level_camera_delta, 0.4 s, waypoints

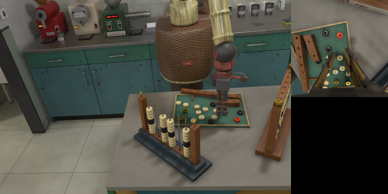R 257 713 938, 0 100 1, -30 1 -95, 35. Base. Camera 781, -7 54 84, 99 12 0

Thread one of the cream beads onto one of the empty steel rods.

R488504556499515500500 B500500500
